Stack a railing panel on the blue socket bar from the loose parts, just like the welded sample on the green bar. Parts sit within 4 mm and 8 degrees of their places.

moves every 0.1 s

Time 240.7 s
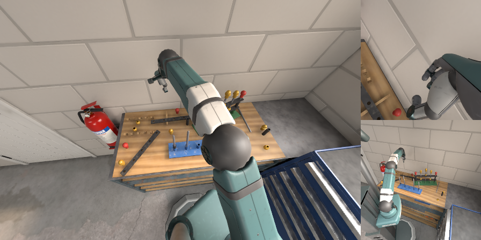C554 R476612381505600503454500589023t516520606i517574608m506544574e525563274 E553554

hold
Ri500501501
Rt501497506i500506508m500500508
Rt503487515i501517516m499508529
Rt500475517i503526515m499534546
Rt498471510i504525507m500557541
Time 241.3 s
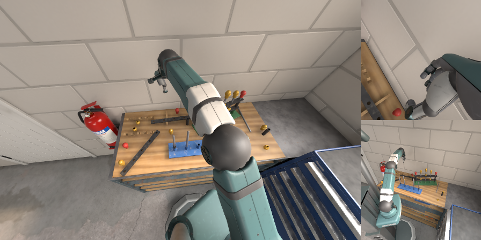C554 R476612381505600503454500589047t518509620i517591623m505550603e525563274 E553554

Rt498480503i503514501m501548524
Rt499491499i505504500m501531505
Rt499496499i504501500m501515500
hold
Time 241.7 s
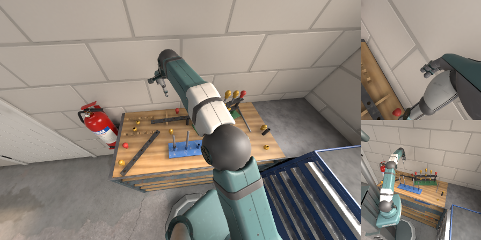C554 R476612381505600503454500589096t516489623i522605624m506600626e525563274 E553554

Ri501501500
hold
hold
hold
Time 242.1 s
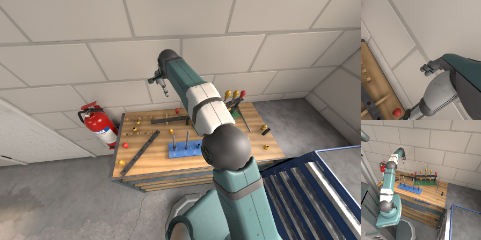C554 R476612381505600503454500589096t515487623i524606624m506606625e525563274 E553554

R502507500500501500500t500511502i500495501m500494500
R504517500499502501500t500517502i500488501m500488500
R507528500499504502500t500516501i500486501
R509536500499505502500t500512500i500488500m500488500
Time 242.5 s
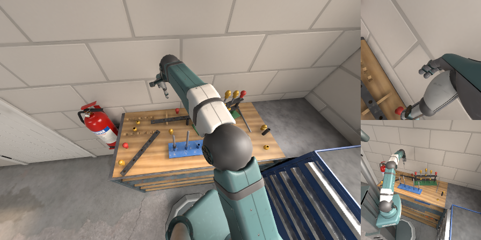C554 R477619381503600502457500590079t515502625i524595626m506596625e526563274 E553554

R511542500499505503500t500510500i500489500m500488500
R512545501499506503500t500513500i500489500m500488500
R512546501499506503500t500507500i500489500m500488500
R512546501499506503500t500504500i500496500m500494500
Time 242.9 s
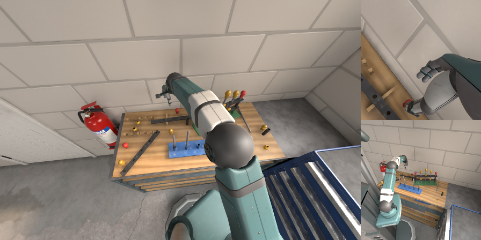C554 R481635381500600500463500593055t515513625i524583626m506584626e527564276 E553554

R512545501499506503500t500502500i500495500m500495500
R512545501499505502500t500503500m500496500
R511546500499505502500t500499500i500499500m500499500
R510545500500504502500t501508499i500496499m500495499
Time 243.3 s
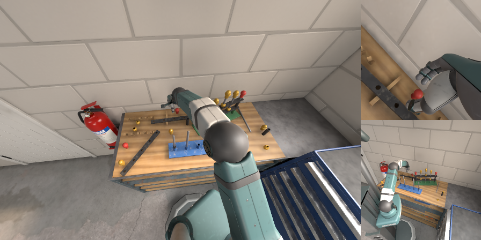C554 R486654382496600498471500596046t515516625i524577626m506577626e528569280 E553554

R508540500500503501500t500500499i500499500m500499500
R505535500500502501500t501508499i500495500m500495499
R502527499t500498500i500501500m500501500
R501518499
